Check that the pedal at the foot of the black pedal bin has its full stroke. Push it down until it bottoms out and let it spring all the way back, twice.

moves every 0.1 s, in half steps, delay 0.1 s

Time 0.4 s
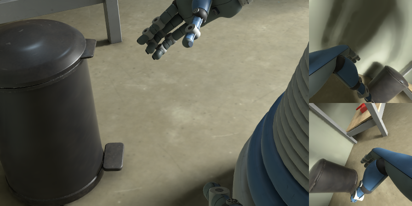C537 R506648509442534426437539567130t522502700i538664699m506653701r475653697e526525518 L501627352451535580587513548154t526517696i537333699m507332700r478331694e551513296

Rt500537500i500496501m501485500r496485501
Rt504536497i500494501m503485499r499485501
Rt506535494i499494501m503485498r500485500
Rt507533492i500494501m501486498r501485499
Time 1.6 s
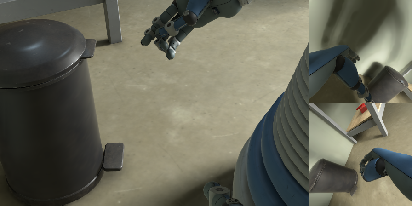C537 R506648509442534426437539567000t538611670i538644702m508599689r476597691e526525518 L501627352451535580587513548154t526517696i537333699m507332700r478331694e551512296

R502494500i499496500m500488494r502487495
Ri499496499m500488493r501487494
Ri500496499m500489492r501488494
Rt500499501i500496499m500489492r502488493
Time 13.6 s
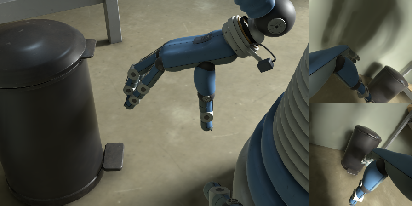C537 R505663454471596496406472521153t526482696i537665699m507667700r478669694e502522461 L501627352451535580587513548154t526517696i537333699m507332700r478331694e551512296

done
